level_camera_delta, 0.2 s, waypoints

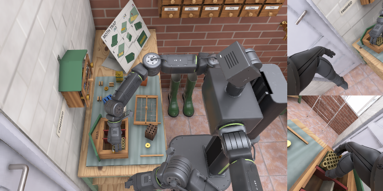R -115 1056 434, -1 100 -1, 3 -1 -100, 52, tips 13 5 104, 20 70 105, 5 70 105, -9 36 47, -18 35 43. L 2 814 187, 0 100 0, 100 0 4, 81, tips 13 11 103, 20 -89 104, 6 -90 105, -8 -34 56, -18 -33 50. Base. Camera 1953, 1 83 56, 100 -1 0

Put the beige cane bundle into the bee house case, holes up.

R500503500500500501502t500499500i500501500m500501500r500499500l500500500 L500500500t500500500i500500500m500500500r500500501l501500500 B500500500
